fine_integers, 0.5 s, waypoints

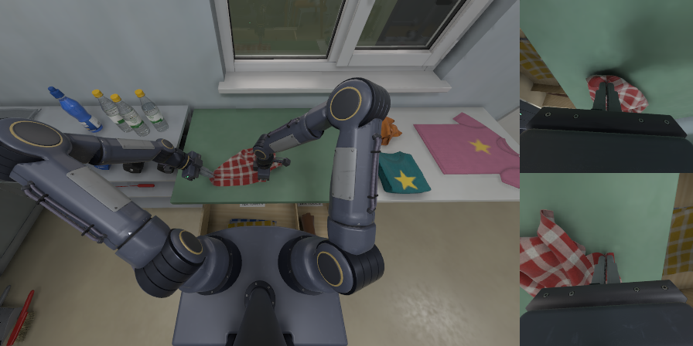R 417 -17 779, 0 0 -100, -100 5 0, 2. L 419 225 800, 3 -57 -82, 100 6 -1, 2. Base. Head 0 60. Camera 40 2 1481, 50 0 -87, 0 -100 0
41734,-1679,77911,21630,-22759,-16,247,41948,22483,80027,18066,19335,-5766,248,0,0,0,3,10504

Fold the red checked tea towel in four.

41683,-1822,79486,21550,-22817,61,186,41990,22013,81669,17577,21527,-4018,216,69,15,0,3,10501
